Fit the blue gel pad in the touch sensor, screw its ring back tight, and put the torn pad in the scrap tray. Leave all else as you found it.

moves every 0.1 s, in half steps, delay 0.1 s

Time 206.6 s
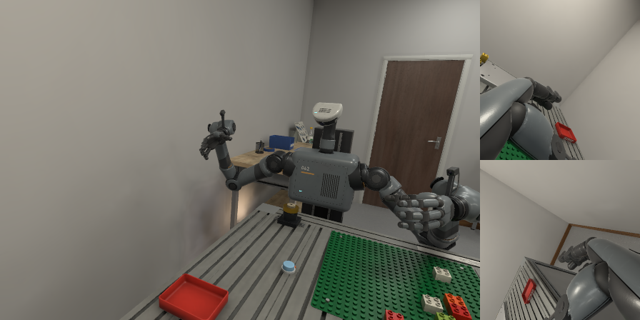C513 R476545509533511406414543475096t517487622i529606624m506607625r482607621e498610593 L596554395406513531533513594096t517513622i529394624m506393625r482393621e686613461

hold
R500496500 L500498500
R500490500e500490500 L500490500e500490500
R500480500e502480501 L500480500e500478500
R500470500e502472501 L500470500e499470502
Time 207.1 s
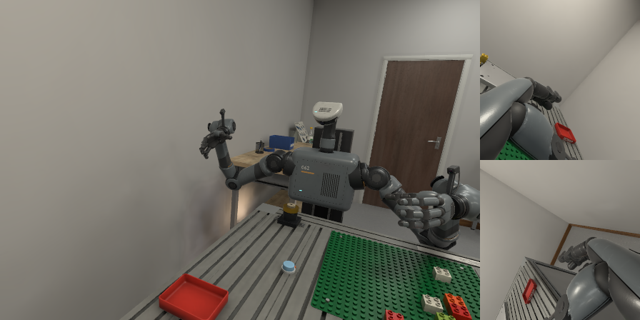C513 R476542508533511406414543475096t517487622i529606624m506607625r482607621e498608593 L596552395406513531533513594096t517513622i529394624m506393625r482393621e686610461

R500462500e500462500 L500462500e500462500
R500454500e498456499 L500454500e501456498
R500448500e494450500 L500448500e499452496
R502450501e496452501 L502450501e499454496
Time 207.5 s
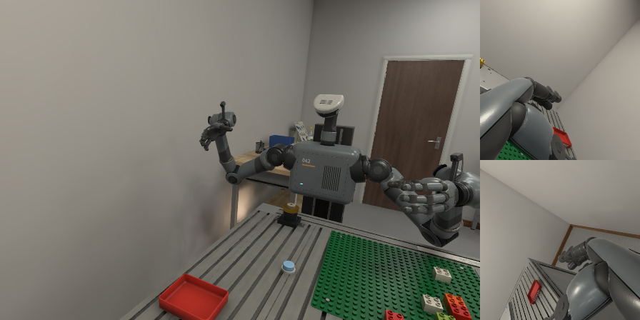C513 R476533508533511406414543475096t517487622i529606624m506607625r482607621e498601593 L596543395406512531533513594096t517513622i529394624m506393625r482393621e686603461

R502456501e498458499 L502456501e500458500
R500460500e500460500 L500460500e500460500
R500458500e500460500 L500458500e500460500
R500462500e502462501 L500462500e500460500
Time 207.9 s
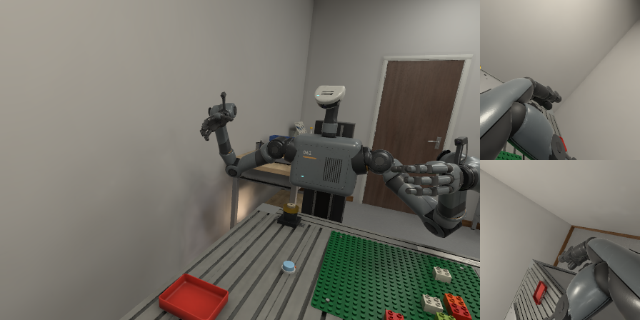C513 R476522508533511406414544475096t517487622i529606624m506607625r482607621e497588593 L596532395406513531533513594096t517513622i529394624m506393625r482393621e686591460

R500460500e500462500 L500460500e500460500
R500462500e500462500 L500460500e500460500
R500464500e502464501 L500462500e499462502
R500460500e502462501 L500462500e499460502
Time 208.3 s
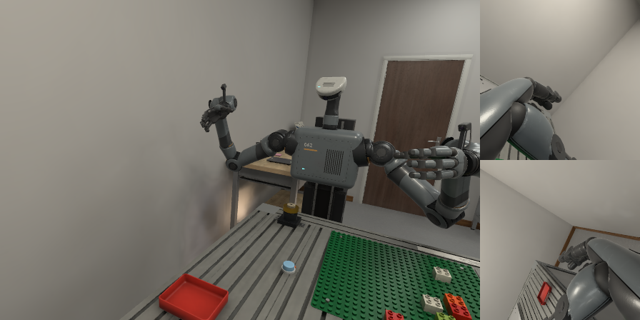C513 R476514508533511406414543475096t517487622i529606624m506607625r482607621e497580593 L596524395406513531533513594096t517513622i529394624m506393625r482393621e686583460

R500456500e500458500 L500458500e500458500
R500458500e500458500 L500458500e500458500
R500460500e500460500 L500458500e500458500
R500458500e500458500 L500458500e500458500
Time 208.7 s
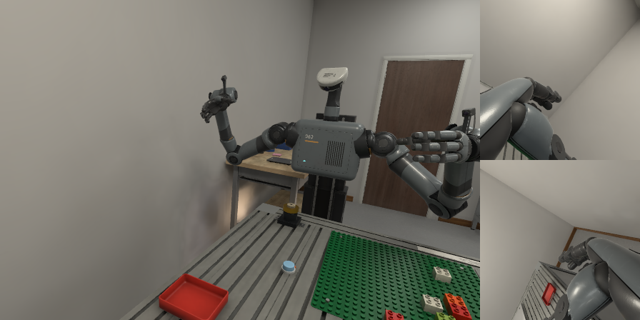C513 R476506508533511406414543475096t517487622i529606624m506607625r482607621e497573593 L596515395406513531533513594096t517513622i529394624m506393625r482393621e686576460

R500456500e500456500 L500456500e500458500
R501458502e500458500 L499458502e500458500
R501460502e502462501 L499462502e501462502
R500460500e500462500 L500462500e499460502
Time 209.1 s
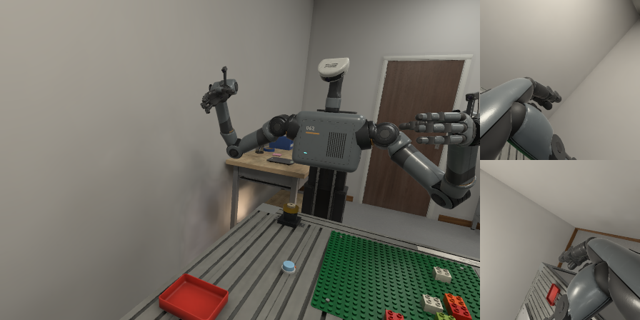C513 R476496509533511406414544475096t517487622i529606624m506607625r482607621e497563593 L596506395406513531533513594096t517513622i529394624m506393625r482393621e686566460

R500460500e502460501 L500460500e500460500
R500466500e504466501 L500466500e501462502
R500474500e508474500 L502474501e500470506
R500484500e506484500 L502484501e499482504
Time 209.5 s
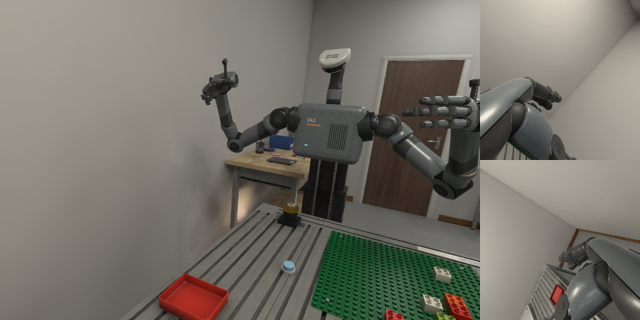C513 R476488509533511406413543475096t517487622i529606624m506607625r482607621e498555593 L596498395406513531533513594096t517513622i529394624m506393625r482393621e686557461

L500494500
hold
hold
hold
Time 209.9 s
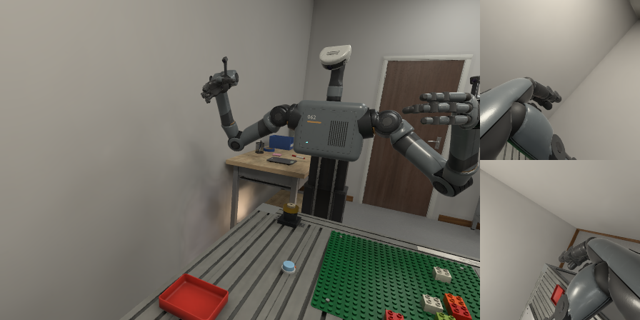C513 R476487509533511406414544475096t517487622i529606624m506607625r482607621e499553593 L596497395406513531533513594096t517513622i529394624m506393625r482393621e686555461

hold
B498500498
B489500490
B474501475
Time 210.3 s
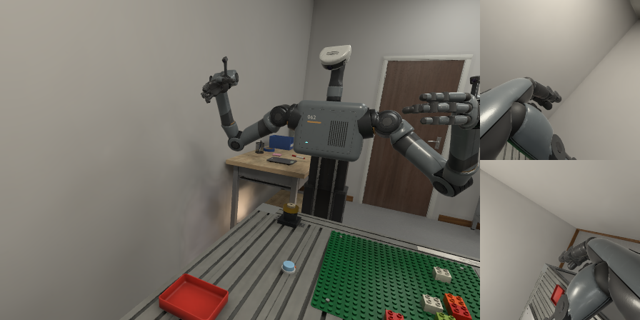C513 R476487510532511406413544476096t517487622i529606624m506607625r482607621e500553596 L595498395406513532533513593096t517513622i529394623m506393625r482393621e686555462

B462501462
R506494521 L505490518 B457502458
R505496518 L504490516 B462501464
B475501478
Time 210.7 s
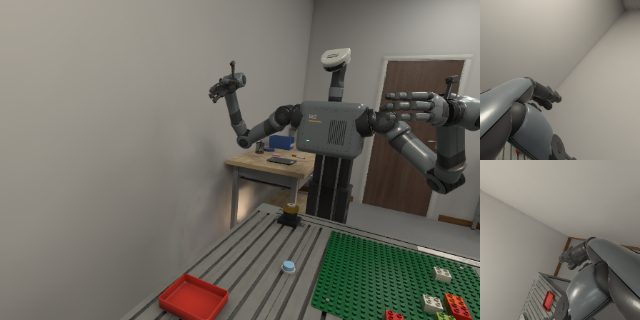C513 R482487544520510403411543486096t517487622i529606623m506607625r482607621e515553623 L587496416411513543544514589096t517513622i529394623m506393625r482393621e684555468

R496504480
R492504470 L494514473
hold
hold
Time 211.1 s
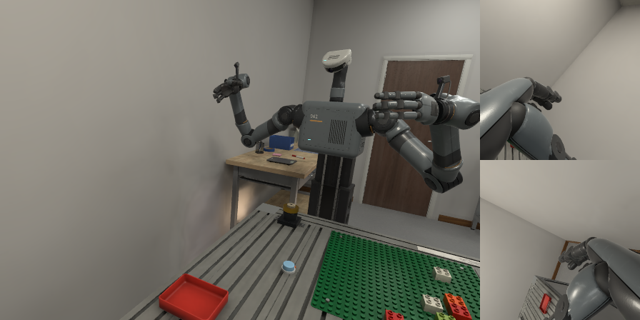C513 R482487543520511403411544487096t517487622i529606624m506607625r482607621e517553626 L586498414411513544545513588096t517513622i529394623m506393625r482393621e684555469

hold
L506492514
hold
hold
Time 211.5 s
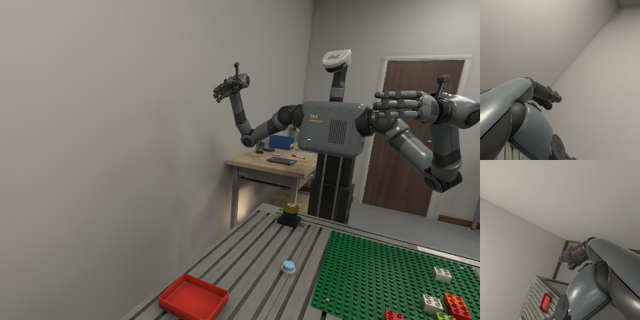C513 R483487546520511403411543487096t517487622i529606624m506607625r482607621e517553626 L587496417411513544545514588096t517513622i529394623m506393625r482393621e684555469

hold
hold
hold
Rr500495501
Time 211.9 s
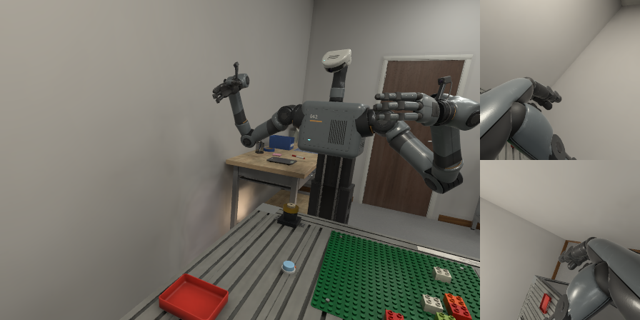C513 R483487544520511403411544487096t517487622i529606623m506607625r482607621e517553626 L586497415411513544545513588096t517513622i529394623m506393625r482393621e684555469

Rr502473499
Rr505441478
Rr504442453
Rr502466449
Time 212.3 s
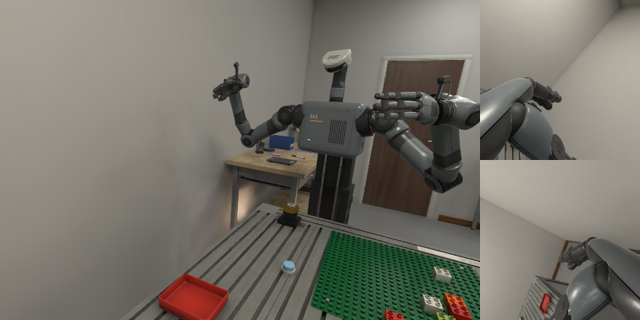C513 R483487545520511403411544487096t517487622i529606623m506607625r487548599e517553626 L586497416411513544545513588096t517513622i529394623m506393625r482393621e684555469

Rr500492468
Rr500499491
Rr500500497
R504508495501500496500t500504501i500496501m500496500 L502508501501498498500
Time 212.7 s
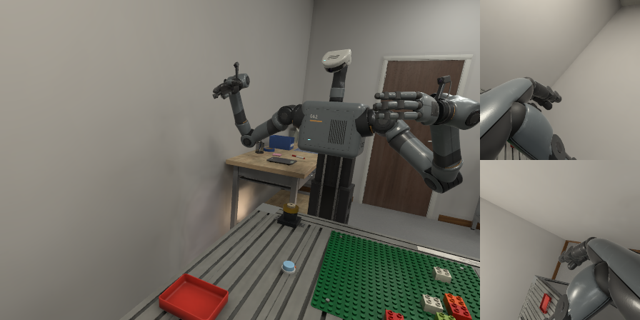C513 R483487545520511403411543487096t517487622i529606624m506607625r487540568e517553626 L587497416411513544545513588096t517513622i529394623m506393625r482393621e684555469

R512524483505502483500t500510502i499491501m500490500 L508524502503492490500
R521538471507504471500t500510501i499489501m500488500 L513540506503486484500
R528548465509504465500t500511501i499488500m500488500 L517558505505480476500
R531554459513506458500t500504500i500499500m500499500 L520574502507474471500
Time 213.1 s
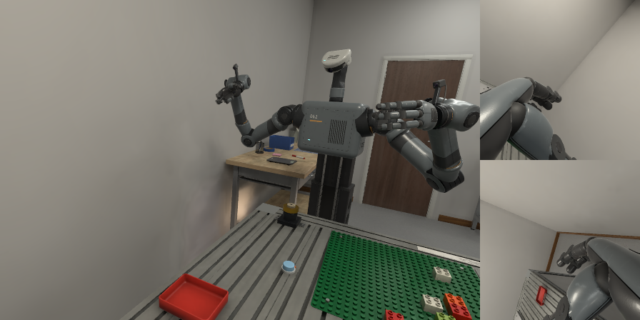C513 R486493540519511403419557490082t517497624i528595625m506596625r487540567e517552627 L588504416409520537539508592096t517513622i529394623m506393625r482393621e688555472

R536558452517506453500t500516501i500494501m500494500r500500498 L523586501508472467500
R539560449518506449500t500503500i500497500m500496500r500501500 L521592500509470465500
R542560446521508444500t500508500i500495500m500495500r500500499 L519594500507468462500
R545560443524512441500t500496499i500503499m500499500r500500501 L519596500507468462500
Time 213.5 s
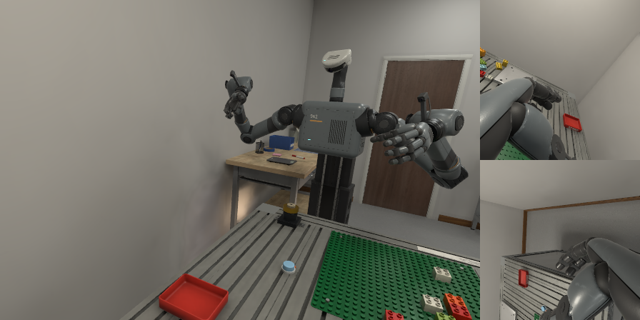C513 R496508528520517403450587505065t517507624i527588625m506589625r487540566e513545629 L594527416412545515514493599096t517513622i529394623m506393625r482393621e700554481

R547558441527514439500i500501500 L520594504509468463500
R550556440530514436500 L520590510509470465500
R550554438533518435500t500499500 L518582516507474469500
R552552439534520435500i500499500e454426459 L516568524506478473500
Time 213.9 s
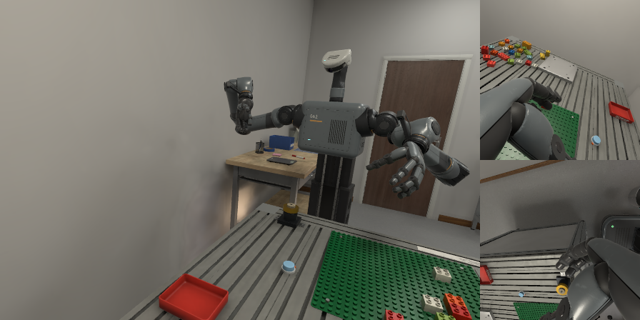C513 R506522515518529406497596530069t517504623i527590625m506589625r487540567e504531624 L599547417424565500488486598096t517513622i529394623m506393625r482393621e703552485

R554550439538524436500e455430449 L516552530505484478500
R552546441540528437500e458444433 L515534527502490486500
R551542442542532439500e462480419 L508516515
R551540442543536442500e468516407
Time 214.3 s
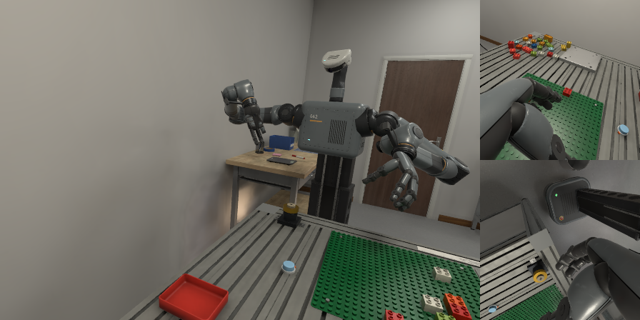C513 R518533502516549414549572550068t517505624i527589625m506589625r487540567e494520609 L602556422432573495478486597096t517513622i529394623m506393625r482393621e705552487

R552542441544540444500
R552544439545544447500
R552544441546548451500
R550542444549552456500
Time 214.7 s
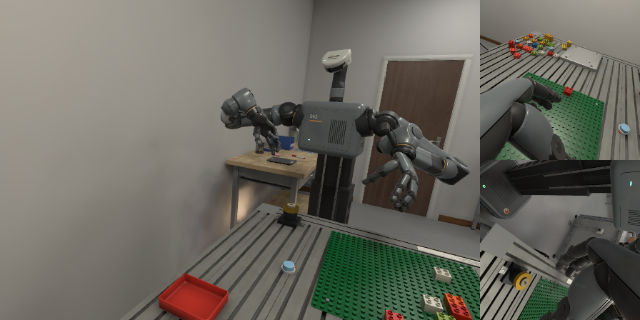C513 R527543491514568428582532546068t517505624i527589625m506589625r487540567e491525594 L602556422432574495478486597096t517513622i529394623m506393625r482393621e705552487

R547542448549556463500
R547546448547558468500
R542546450546556474500
R538548451544556480500
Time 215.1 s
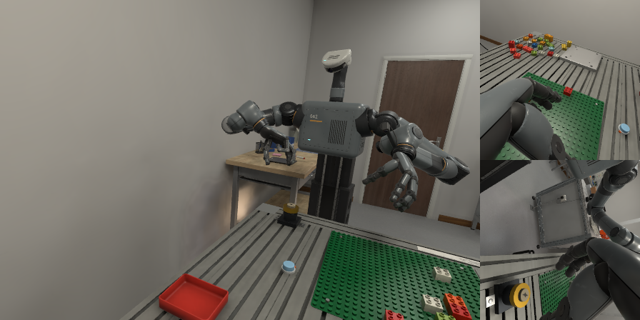C513 R537554481509588453599496511068t517505624i527589625m506589625r487540567e491530580 L602556422432574495478486597096t517513622i529394623m506393625r482393621e705552487

R535548454542556486500
R533546460538552491500
R530544463535548496500
R525542466532544499500e512502455
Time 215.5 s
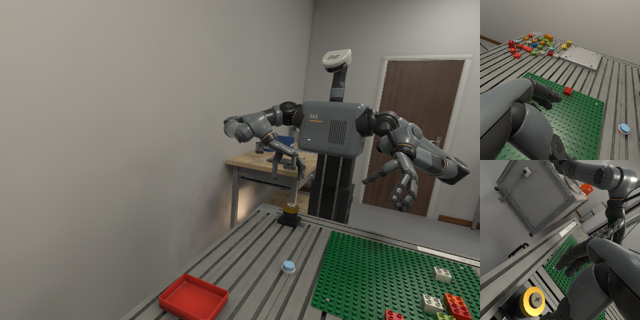C513 R544566472504598481594490468068t517505624i527589625m506589625r487540567e493531569 L602556422432574495478486597096t517513622i529394623m506393625r482393621e705552487

R521538471527538502500
R517532478522530505500
R510516488511516504500
R503504497
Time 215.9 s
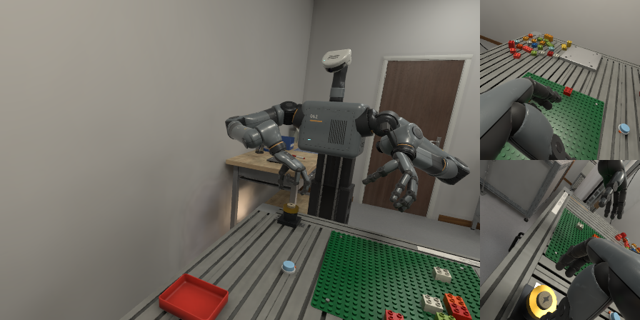C513 R548574467500600501582501443068t517505624i527589625m506589625r487540567e496530559 L602556422432574495478486597096t517513622i529394623m506393625r482393621e705552487

hold
hold
R500512494i500501500
R500528487t500504500i500499500m500498500r500500499
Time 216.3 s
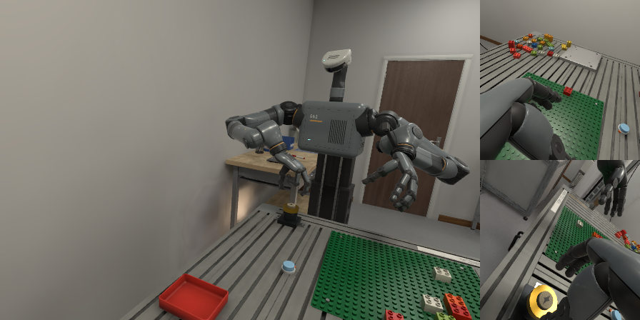C513 R548574467499600500582500443068t517505624i527589625m506589625r487540567e496530559 L602555422432573495478486597096t517513622i529394623m506393625r482393621e705552487

R498540487t500501500m500499500r500500501
R497542489t500504500m500498500r500500499
R500540494t500499500m500499500r500500501
R499538498m500500499
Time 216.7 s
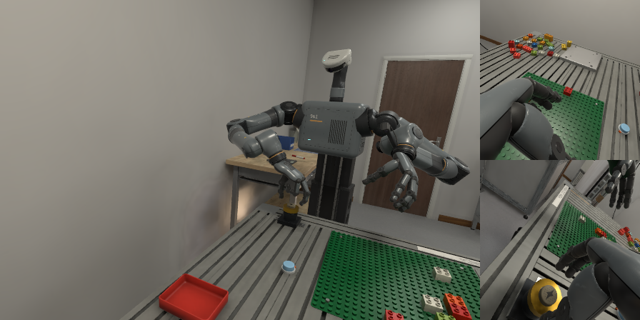C513 R548583465500600500582501443064t517507624i527588625m506588625r487540566e497533557 L602556422432574495478486597096t517513622i529394623m506393625r482393621e705552487

R500534500m500501500
R500528500
R500516500
Rr500500499
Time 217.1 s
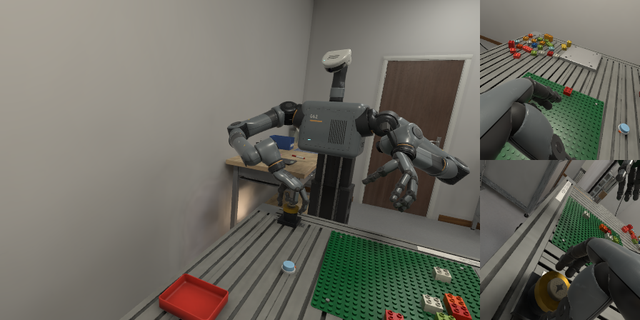C513 R548590465499600500582501443066t517506624i527588625m506589625r487540567e499537557 L602556422432573495478486597096t517513622i529394623m506393625r482393621e705552487

hold
Rt500502500i500499500m500497500
Rt500508500i499493500m500492500
Rt500512500i499489500m500488500
Rt500511500i499489500m500488500
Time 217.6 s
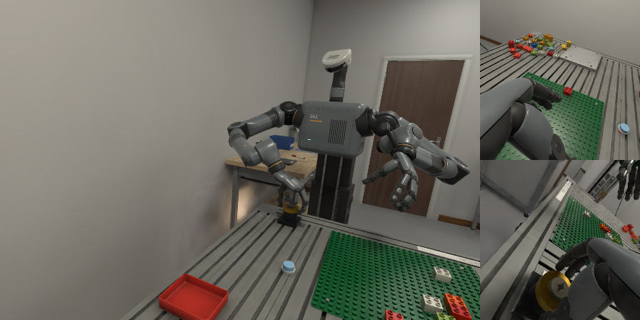C513 R548590465499600500582501443057t517510624i527584625m506583625r487540566e499537557 L602556422432573495478486597096t517513622i529394623m506393625r482393621e705552487

Rt500501500i500501500m500500499
Rt501516498i500495499m500496498r500500498
Rt502531493i499487498m500489496r500500497
Rt503538490i499482497m500484496r500500497
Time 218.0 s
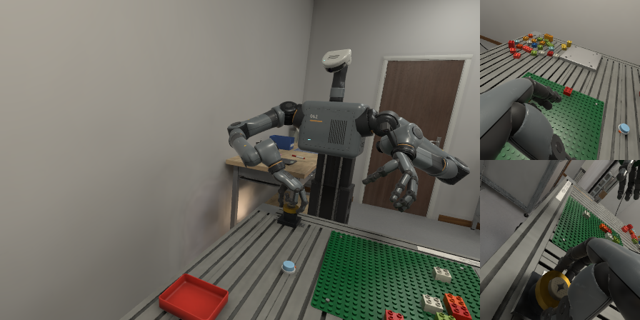C513 R548590465499600500582501443050t517514624i527581625m506579624r487540565e499537557 L602556422432573495478486597096t517513622i529394623m506393625r482393621e705552487

R502498499499496498500t503536490r500500497
R502498499498478499500t503539489i498478496m500480495r500500497 L502500501
R502498499500454500500t504539488r500500497
R501500498500426500500r500500497
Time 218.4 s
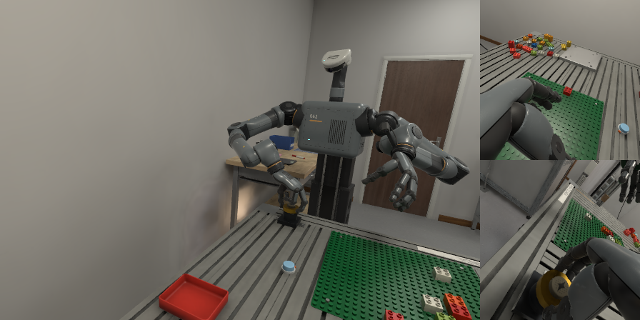C513 R548590465500600500588500453048t516515624i527580625m506579624r487540561e500538554 L602555423432574495478486597096t517513622i529394623m506393625r482393621e705552487

R501500498500404500500t504536490i499481497m500482495
R501502498498394501500t503528494i499485498m500486497r500501497
R500502500498392501500t502520497i499489499m500490498
R498502499499392502500t502514498i499491499m500492499
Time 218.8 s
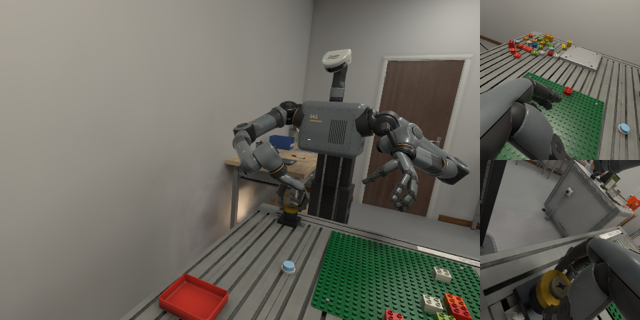C513 R548590465500600500599500514048t516515624i527581625m506579624r487541558e508536541 L602556422432574495478486597096t517513622i529394623m506393625r482393621e705552487

R498504499501392502500t501511499i499493499m500494499r500501499
R498506501499392502500t501510499i499494499
R496506501499392502500t501514498i499491499m500492498r500501500
R496506501499394504500t502522496i499487498m500489497e546452458
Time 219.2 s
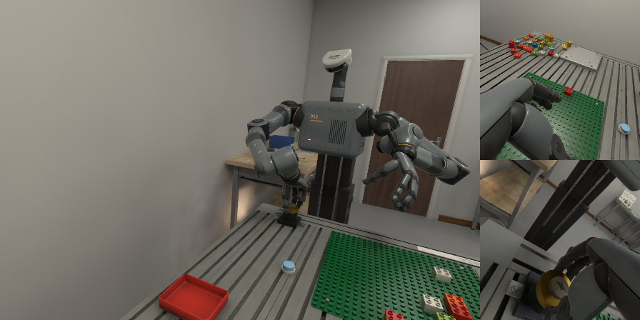C513 R549590465501600499548500588050t517514624i527581625m506579625r487542557e525527522 L603556422432573495478486597096t517513622i529394623m506393625r482393621e705552487

R496508501499394504500t502525495i499485498m500487497e536436465
R493508502499392502500t502527494m500486497e521438479
R493508502499392502500m500487497
R494508500499390502500t503526495
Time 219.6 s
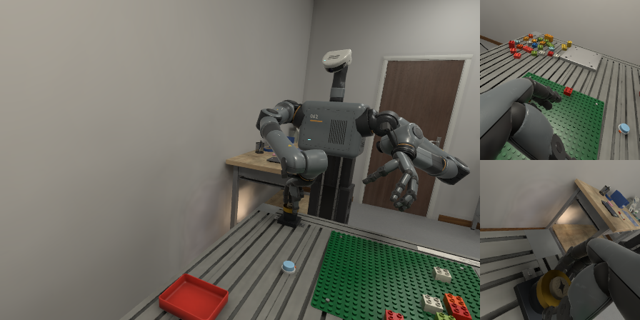C513 R549589465501600500479500598049t516514623i527580624m506579624r486542557e530517517 L603555423432573495478486597096t517513622i529394623m506393625r482393621e705552487

R494508500498392501500
R494508500498392501500t504525496i499487499m500488498
R492510500498392499500t504523496i499488499m500489498
R492510500498394499500t504522496i499489499m500490498
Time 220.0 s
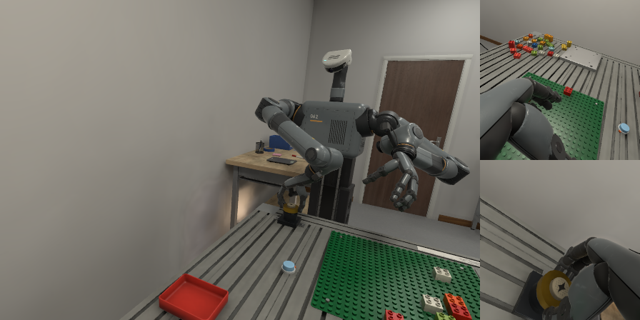C513 R549589465500600500409500542049t516514624i527580624m506578624r486542557e526503519 L603555423432573495478486597096t517513622i529394623m506393625r482393621e705552487

R494510500498392499500t503522496i499490499m500491498e457460533
R494510498499392498500t503521497m500492499
R496510499499392498500t503523496
R498510499499392498500t503524496i499490499m500491499
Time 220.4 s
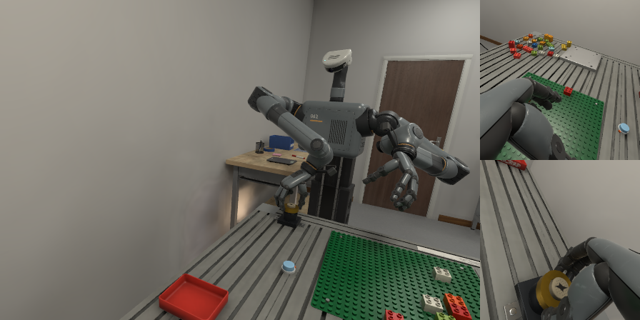C513 R548589465500600500404500472049t517513623i526579624m506577624r486542557e519496524 L603555423432573495478486597096t517513622i529394623m506393625r482393621e705552487

R498510499501392498500t502519498i499492500m500493499
R500510500501390498500t500506500i500497500m500497500
R499510502499398498500t500499500i500501500m500501500
R501508502499438496500t500499500
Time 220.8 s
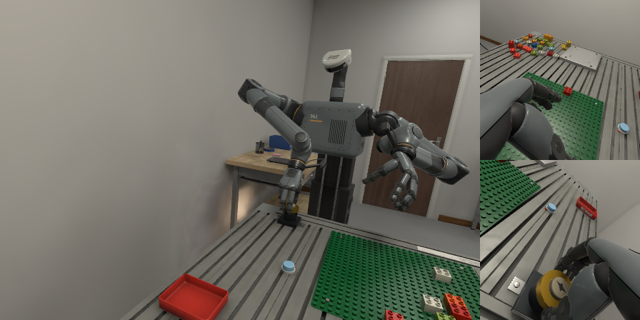C513 R548589464499600500464500407051t517512624i527580625m506578624r486542557e506488539 L602555423432573495478486597096t517513622i529394623m506393625r482393621e705552487

R501504502499486496500t500498500i500501500m500502500
R502500501501540498500t500497500i500501500m500502500e515504479
R502500501502582501500t500494500i500505500m500506500r500499501
R502498501499600502500i501507500m500507500r500499505
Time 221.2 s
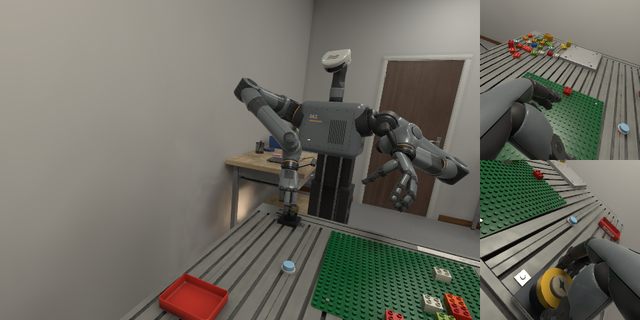C513 R547590465500600500468500405055t517510624i527582625m506580624r486542557e507488539 L602556422432574495478486597096t517513622i529394623m506393625r482393621e705552487

R500500500499606502500i500505500m500506500r500498506
R498500499501606502500r500499506
R500500500502602501500r500499505
R500500500499602502500
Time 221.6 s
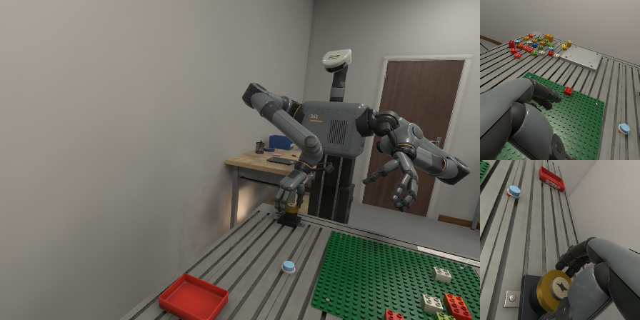C513 R548590465500600500407500463066t517505624i527588625m506588624r487540564e518497525 L602556422432574495478486597096t517513622i529394623m506393625r482393621e705552487

R502500501501604502500r500500502
R502500499502604501500
R501500498502604501500
R498502499501602502500e533540481
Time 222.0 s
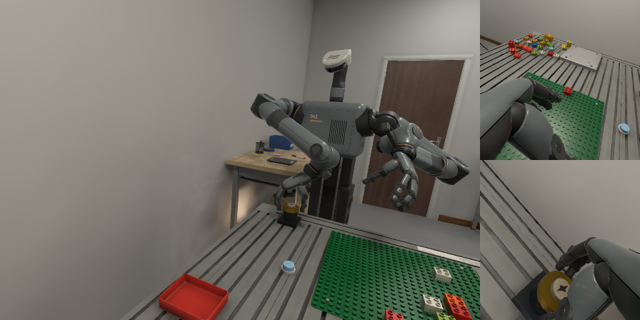C513 R548590465500600500409500541067t517505624i527588625m506588624r487540566e526508518 L602556422432574495478486597096t517513622i529394623m506393625r482393621e705552487

R498502501501602502500e530530484
R500498500500600500500
R501498498500600500500
R498500499500600500500
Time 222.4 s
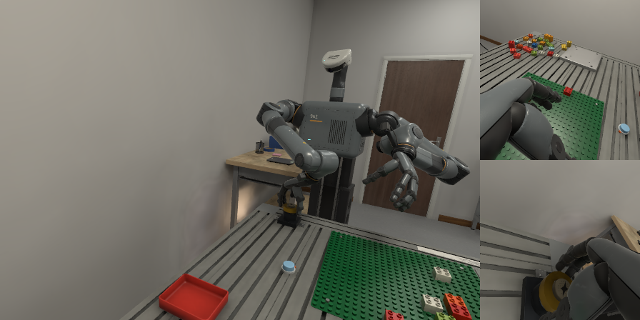C513 R548590465500600500457500590067t517505624i527588625m506588624r487540566e530513516 L602555422432573495478486597096t517513622i529394623m506393625r482393621e705552487

R498500499500602500500
R498500499500602500500
R498498499500602500500
R499498502500602500500
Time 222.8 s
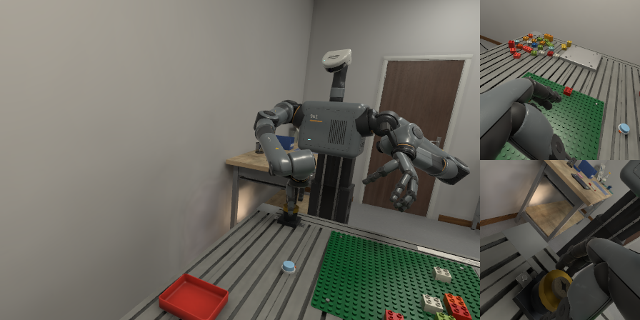C513 R548590464500600500542500591067t517505624i527588625m506588624r487540566e523523522 L602556422432573495478486597096t517513622i529394623m506393625r482393621e705552487

R499498502500602500500
R500498500500604500500
R500498500498602499500e429524581
R499498502498602499500
